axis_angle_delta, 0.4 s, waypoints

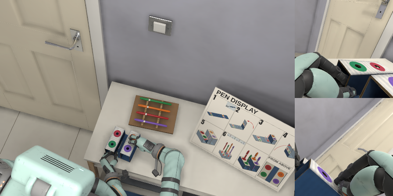R 444 -51 77, 13 65 -75, 14 74 66, 0, tips 11 44 100, 18 46 106, 3 51 109. L 393 9 21, 90 -6 -42, -8 -100 -3, 0, tips 14 -33 104, 18 -43 105, 3 -43 104. Base. Camera -126 -296 1678, 44 15 -89, 38 -92 3

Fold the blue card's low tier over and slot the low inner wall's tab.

right position: 0.0 0.0 -1.2; rotation: -0.79 0.61 0.04 1.6; thumb: 0.2 -0.3 0.2; index: -0.1 -0.8 -0.3; middle: 0.1 -1.3 -0.5
left position: 0.2 0.0 -0.5; rotation: -0.16 0.97 -0.18 0.3; thumb: 0.0 -1.3 -0.5; index: -0.1 1.0 -0.4; middle: 0.0 0.2 0.0
base: 0.0 0.0 0.0
